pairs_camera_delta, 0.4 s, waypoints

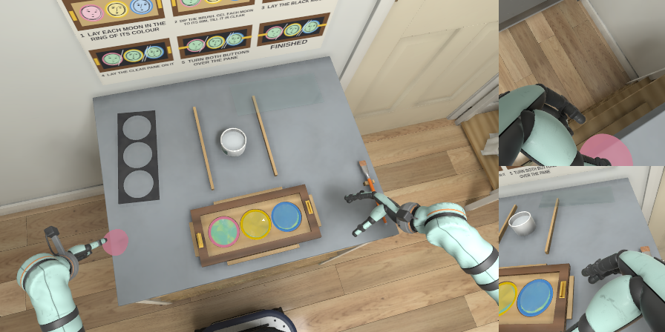R 242 114 869, -78 43 46, 2 -71 70, 81, tips 13 -10 103, 18 89 104, 3 90 105. L -381 197 927, 54 -27 80, 70 -39 -60, 31, tips 13 -9 104, 13 -69 105, 5 -36 62. Base. Camera 980, 6 -36 -93

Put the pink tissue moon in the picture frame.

R: position x=+0 y=+0 z=+0 thumb thumb_x=+0 thumb_y=+0 thumb_z=+0 index index_x=+0 index_y=+0 index_z=+0 middle middle_x=+0 middle_y=+0 middle_z=+0 | L: position x=+4 y=+3 z=+6 rotation rx=+3.7 ry=+11.1 rz=-7.0 grip=+1 thumb thumb_x=+0 thumb_y=+1 thumb_z=+0 index index_x=+0 index_y=+0 index_z=+0 middle middle_x=+0 middle_y=+0 middle_z=+0 | base forward=+0 left=+0 turn_left=+0.0
